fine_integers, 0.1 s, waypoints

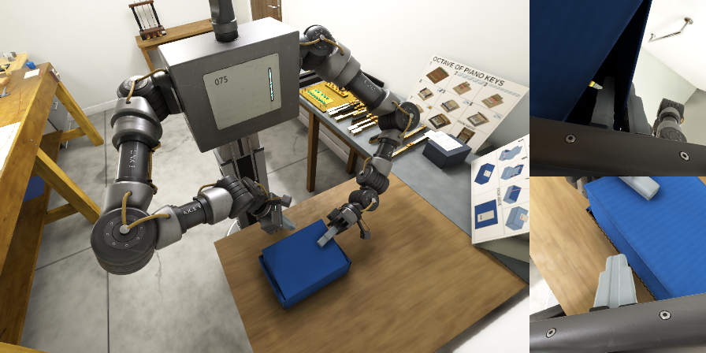R 384 -12 952, 25 52 -82, 90 -43 0, 0. L 465 47 923, 23 -97 -11, 37 -2 93, 9. Base. Camera 752 -210 1632, -64 24 -73, 44 89 -10
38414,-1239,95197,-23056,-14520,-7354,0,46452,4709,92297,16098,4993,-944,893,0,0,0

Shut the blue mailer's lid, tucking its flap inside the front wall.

39567,-1845,97370,-23009,-14597,-7313,0,46409,4810,92250,16072,4997,-979,0,86,0,1
